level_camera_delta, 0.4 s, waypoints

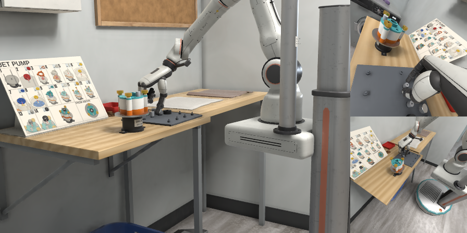R -102 288 1746, -4 100 -2, -94 -4 -33, 8, tips 21 45 177, 22 88 178, 9 62 106, -14 57 94, -30 56 85. Base. Camera 1174, 0 18 98, 100 2 0

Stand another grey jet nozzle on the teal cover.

R500500500500500500493t500506500i500496500m500500500r500500500l500500500 B500500500
